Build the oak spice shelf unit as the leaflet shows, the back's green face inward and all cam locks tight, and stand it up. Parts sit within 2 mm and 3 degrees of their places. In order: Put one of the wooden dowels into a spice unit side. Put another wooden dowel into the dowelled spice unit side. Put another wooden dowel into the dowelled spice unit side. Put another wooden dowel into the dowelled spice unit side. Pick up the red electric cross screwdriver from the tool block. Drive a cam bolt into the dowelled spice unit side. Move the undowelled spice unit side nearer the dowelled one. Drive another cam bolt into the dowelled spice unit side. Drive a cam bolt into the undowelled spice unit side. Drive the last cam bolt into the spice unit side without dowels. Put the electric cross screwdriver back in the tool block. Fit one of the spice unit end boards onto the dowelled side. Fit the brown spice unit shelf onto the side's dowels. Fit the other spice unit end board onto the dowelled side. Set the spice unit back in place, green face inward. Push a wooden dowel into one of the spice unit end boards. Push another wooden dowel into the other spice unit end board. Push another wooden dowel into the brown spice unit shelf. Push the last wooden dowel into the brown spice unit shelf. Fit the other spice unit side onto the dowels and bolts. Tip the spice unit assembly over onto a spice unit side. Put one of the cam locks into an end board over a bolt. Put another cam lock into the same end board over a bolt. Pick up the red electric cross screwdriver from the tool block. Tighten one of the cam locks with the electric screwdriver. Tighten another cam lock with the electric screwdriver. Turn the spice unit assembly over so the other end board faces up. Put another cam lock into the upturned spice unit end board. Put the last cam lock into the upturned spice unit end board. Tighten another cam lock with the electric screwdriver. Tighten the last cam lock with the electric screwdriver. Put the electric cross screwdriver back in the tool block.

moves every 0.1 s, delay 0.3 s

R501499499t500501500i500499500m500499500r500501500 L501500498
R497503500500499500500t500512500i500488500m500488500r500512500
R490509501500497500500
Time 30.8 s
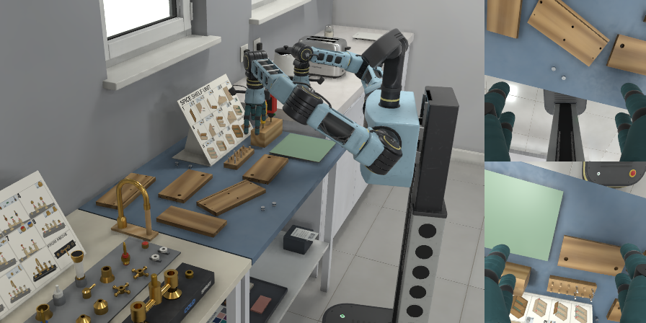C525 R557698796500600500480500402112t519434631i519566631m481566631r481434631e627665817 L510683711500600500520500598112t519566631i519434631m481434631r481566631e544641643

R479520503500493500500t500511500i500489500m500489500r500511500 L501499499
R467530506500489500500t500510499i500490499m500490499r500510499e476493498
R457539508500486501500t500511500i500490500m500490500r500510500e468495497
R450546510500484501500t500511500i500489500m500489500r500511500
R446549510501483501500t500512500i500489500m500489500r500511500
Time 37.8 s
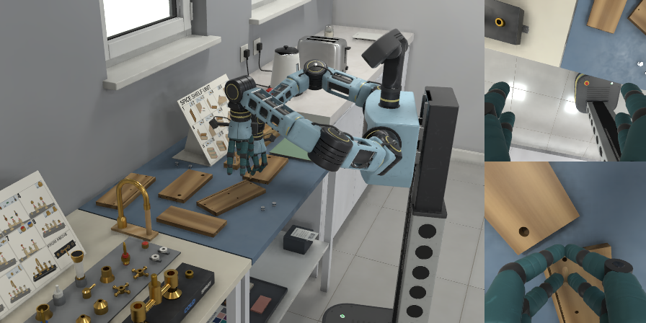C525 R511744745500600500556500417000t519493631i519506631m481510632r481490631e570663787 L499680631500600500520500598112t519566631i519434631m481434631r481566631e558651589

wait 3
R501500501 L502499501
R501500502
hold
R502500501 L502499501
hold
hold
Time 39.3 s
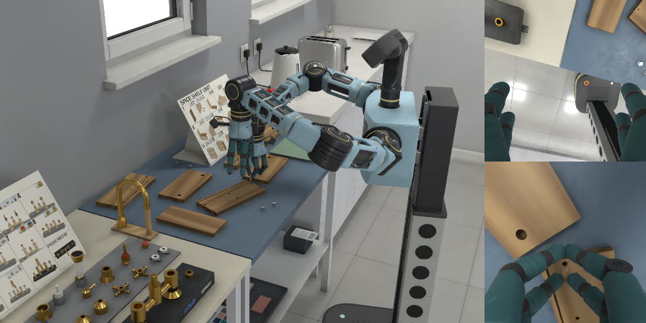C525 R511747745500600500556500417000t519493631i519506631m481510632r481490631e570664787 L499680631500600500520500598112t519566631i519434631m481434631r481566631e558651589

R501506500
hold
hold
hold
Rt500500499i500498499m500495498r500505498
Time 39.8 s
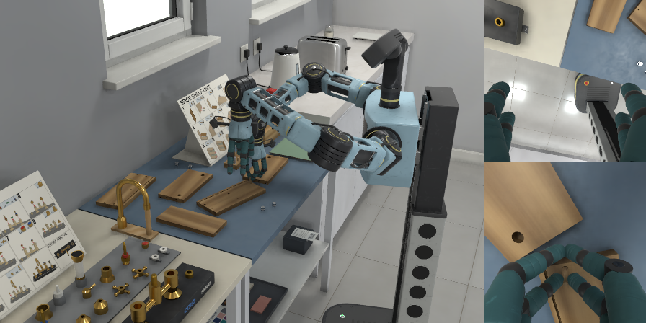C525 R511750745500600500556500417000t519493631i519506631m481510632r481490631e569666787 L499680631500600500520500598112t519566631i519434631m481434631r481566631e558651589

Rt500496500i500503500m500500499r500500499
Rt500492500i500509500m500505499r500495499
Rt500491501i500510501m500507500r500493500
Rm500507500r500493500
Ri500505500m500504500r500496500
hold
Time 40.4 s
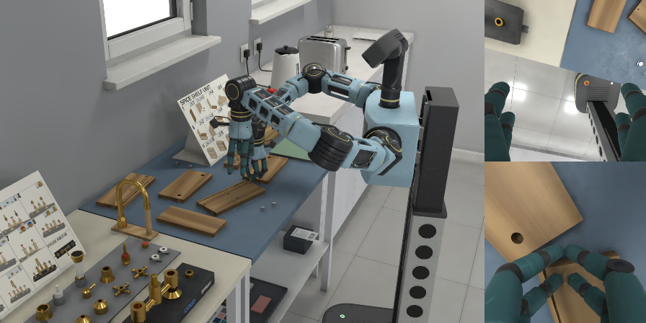C525 R511750745500600500556500417003t519489630i519509631m481511631r481489631e569666787 L499680631500600500520500598112t519566631i519434631m481434631r481566631e558651589

hold
R502495501
R501487501
R501474500
R501459500
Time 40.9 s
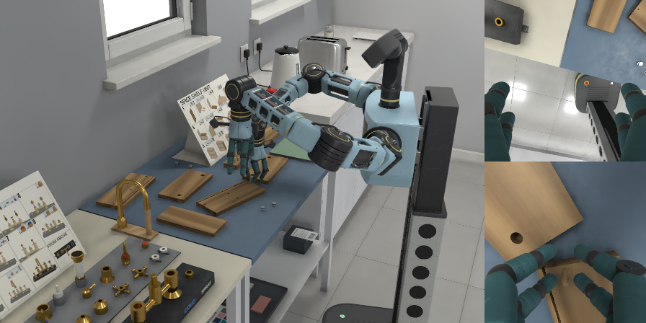C525 R511750745500600500556500417018t519483631i519517631m481517631r481483631e569666787 L499680631500600500520500598112t519566631i519434631m481434631r481566631e558651589

R502446500
R502436500
R502431500
R501429500
R501428500
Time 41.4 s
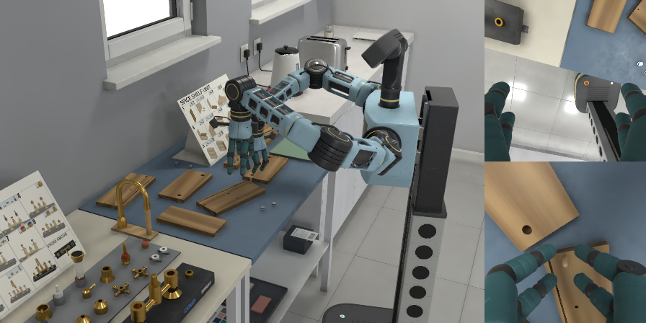C525 R511738745500600500556500417018t519483631i519517631m481517631r481483631e571660788 L499680631500600500520500598112t519566631i519434631m481434631r481566631e558651589

R501428500e507473491
R502431500
R502436500
R502446500
R501459500
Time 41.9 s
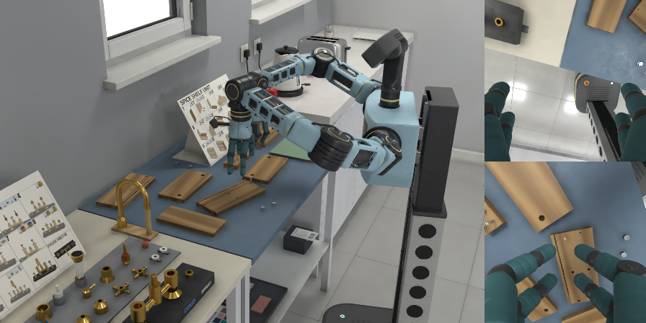C525 R511709745500600500555500417018t519483631i519517631m481517631r481483631e576649788 L499680631500600500520500598112t519566631i519434631m481434631r481566631e558651589

R501474500
hold
hold
R502499501
hold
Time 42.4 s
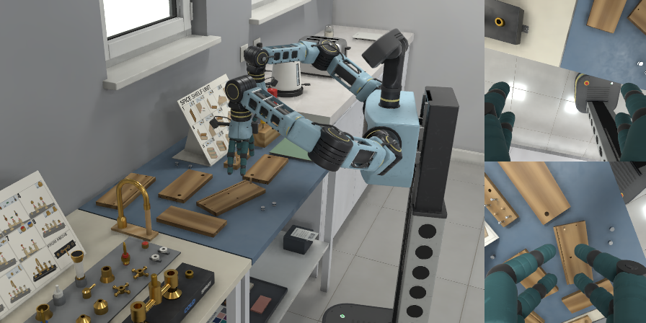C525 R512687745500600500556500417018t519483631i519517631m481517631r481483631e577642784 L499680631500600500520500598112t519566631i519434631m481434631r481566631e558651589

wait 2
B501500501
B507504509
B518510523
B531517538
B539521549
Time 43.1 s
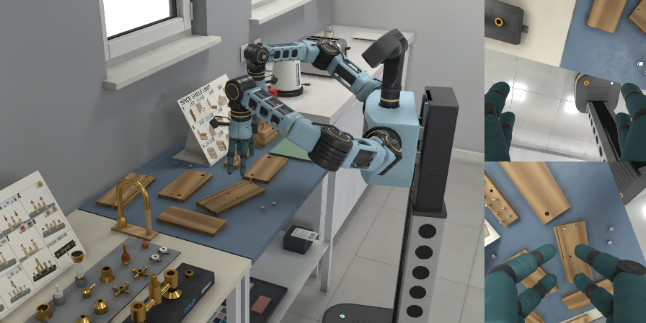C525 R512686745500600500556500417018t519483631i519517631m481517631r481483631e577642784 L499680631500600500520500598112t519566631i519434631m481434631r481566631e558651589

B543524554
B542523553
R505497500 B536520545
B525514532
B512507516
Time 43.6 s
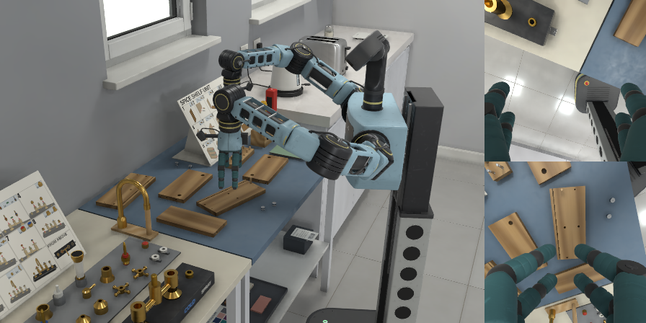C525 R487687722501600500567499426018t519483631i519517631m481517631r481483631e547642769 L490680607501600500506500600112t519566631i519434631m481434631r481566631e555651573

hold
hold
hold
hold
hold
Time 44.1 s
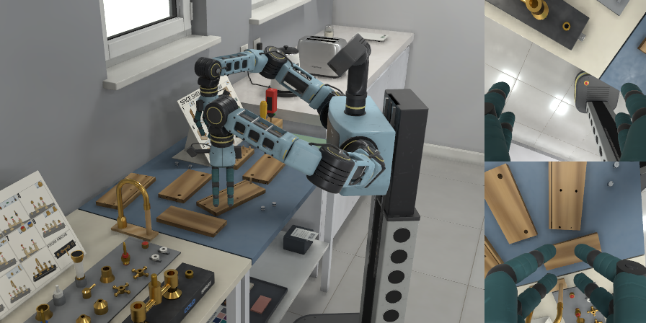C525 R473686702500600500574500433018t519483631i519517631m481517631r481483631e527642757 L488680589500600500496500600112t519566631i519434631m481434631r481566631e555651562

hold
hold
hold
hold
hold
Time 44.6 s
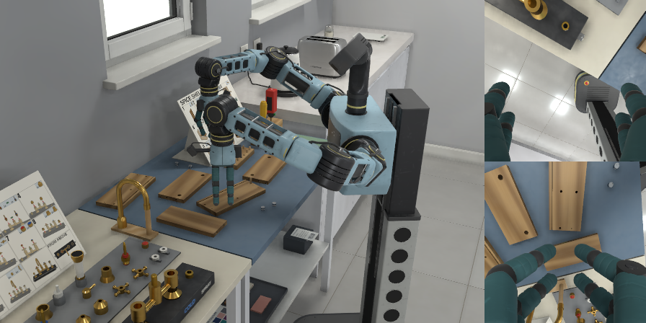C525 R473687703500600500574500433018t519483631i519517631m481517631r481483631e527642756 L487680589500600500496500600112t519566631i519434631m481434631r481566631e555651562

hold
hold
R503503508t500502499i500498499m500497499r500502499
R505508517500499500500t500505498i500493498m500492498r500507498
R508515531500497500500t500502499i500498499m500497499r500502499
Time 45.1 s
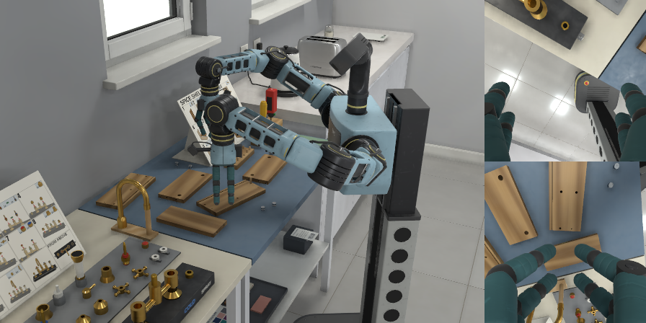C525 R473686703500600500574500432018t519483631i519517631m481517631r481483631e527642756 L488680589500600500496500600112t519566631i519434631m481434631r481566631e555651562

R510522542500496500500t500504499i500494498m500494498r500506498
R513527553500496500500t500498501i500503501m500503501r500497501
R514531559500495500500
R515532562500495500500
R515533562500495500500i500502501r500498501
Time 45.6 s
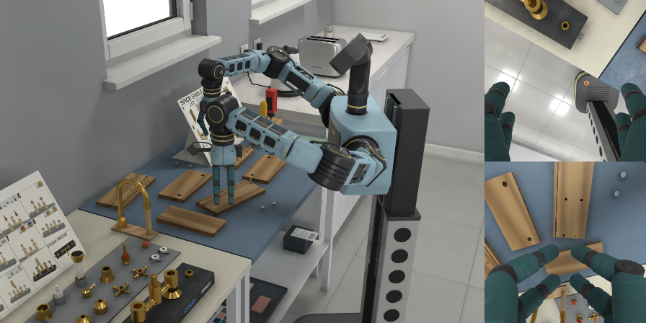C525 R475691711500600500575500434011t519486630i519513629m481512630r481487630e530644765 L488680589500600500496500600112t519566631i519434631m481434631r481566631e555651562

R516533562500495499500
R516533561501495499500e530523534
R515533561501495499500e533522531
R515533562501495500500
R515533562500495500500
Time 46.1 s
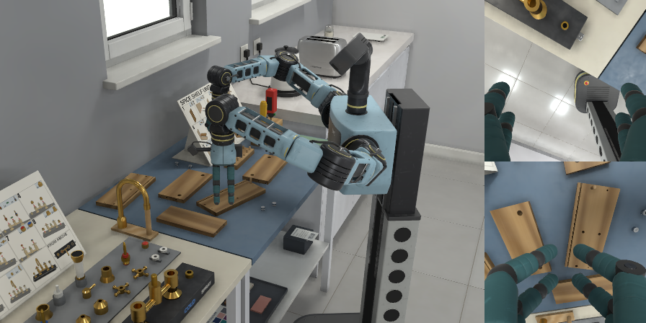C525 R480705737499600499580500440016t519484631i519516631m481515631r481484631e541654785 L488680589500600500496500600112t519566631i519434631m481434631r481566631e555651562

R515533562501495500500
R515533562501495500500
R515533562501495500500
R515533561501495500500
R515533561501495500500
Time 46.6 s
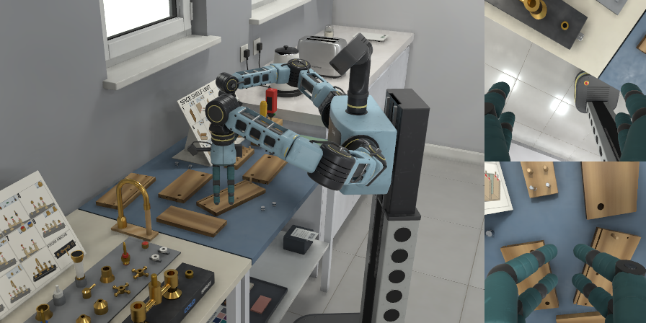C525 R486719763500600499584500446016t519484631i519516631m481515631r481484631e555665797 L488680590500600500496500600112t519566631i519434631m481434631r481566631e555651562

R515533562501495500500
R514532562501495500500
R513530558501495500500
R512527551501496500500
R510520540
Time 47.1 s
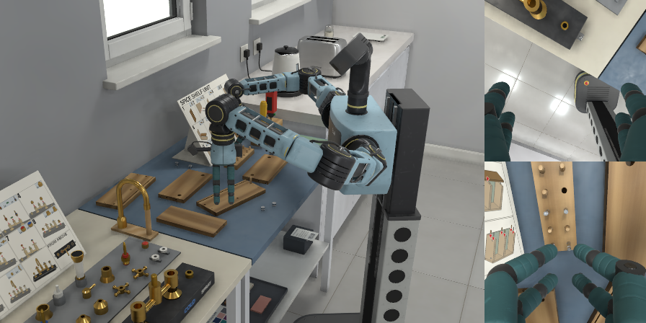C525 R491733790500600499588499453016t519484631i519516631m481515631r481484631e567674802 L488680590500600500496500600112t519566631i519434631m481434631r481566631e555651562

R507514528502498501500
R504507516
hold
hold
R500499500500500500500
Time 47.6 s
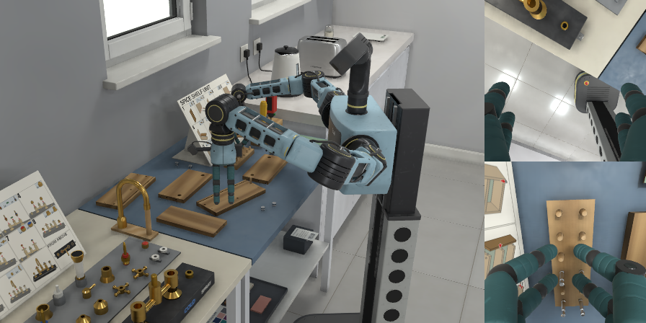C525 R496745810500600499591499458016t519484631i519516631m481515631r481484631e571677803 L488680590500600500496500600112t519566631i519434631m481434631r481566631e555651562

hold
hold
hold
R501503499
R501508500
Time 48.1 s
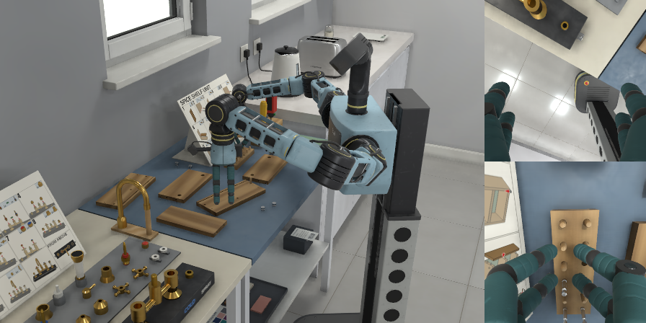C525 R496745812500600500591500458016t519484631i519516631m481515631r481484631e571677803 L488680590500600500496500600112t519566631i519434631m481434631r481566631e555651562

R500512500
R500514500
R500512500
R501510500
R501506500
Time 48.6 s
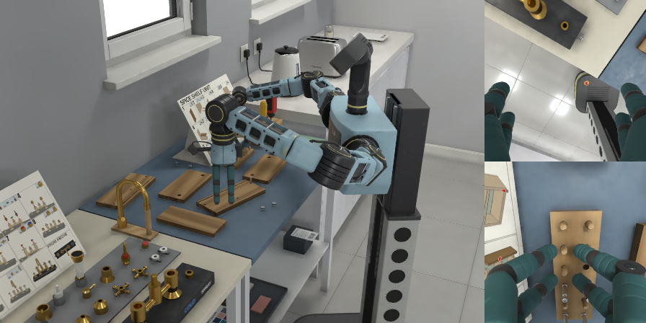C525 R496748812500600500591500458016t519484631i519516631m481515631r481484631e570677803 L488680590500600500496500600112t519566631i519434631m481434631r481566631e555651562

hold
R501500499
hold
hold
hold
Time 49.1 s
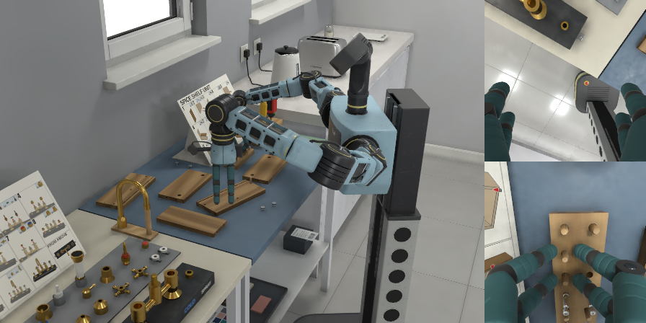C525 R496752812500600500591500458016t519484631i519516631m481515631r481484631e569677802 L488680590500600500496500600112t519566631i519434631m481434631r481566631e555651562

hold
hold
R501499498
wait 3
Rt500504500i500495500m500496500r500505500
hold
Rt500504500m500496500
Rt500504500i500495500m500496500r500505500
Rt500504500i500495500m500496500r500505500
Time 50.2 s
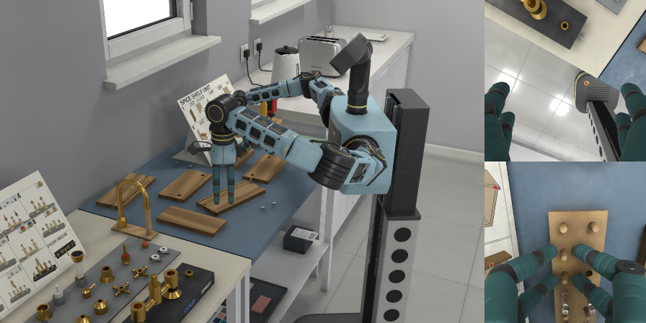C525 R496752812500600500591500458014t519485631i519516631m481515631r481484631e569677802 L488680590500600500496500600112t519566631i519434631m481434631r481566631e555651562

Rt500504500m500496500r500505500
Rt500504500i500495500m500501500r500499500
Ri500497500m500499499r500502499
Rt500502499i500495498m500493497r500507497
Rm500492497r500509497
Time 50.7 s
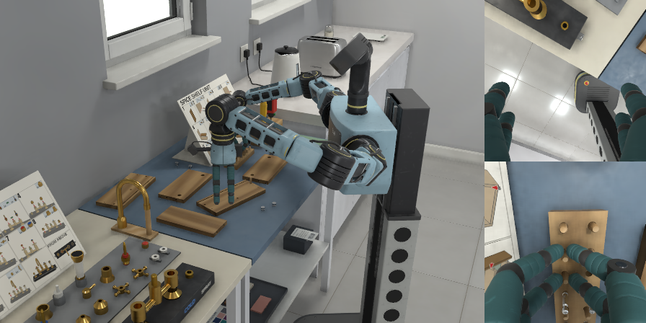C525 R496752812500600500591500458001t519492631i519508631m481511631r481490632e569677802 L488680590500600500496500600112t519566631i519434631m481434631r481566631e555651562

R501498499r500508497
R501493499
R501486499t500501499
R501477499
R501470497t500502499i500497498
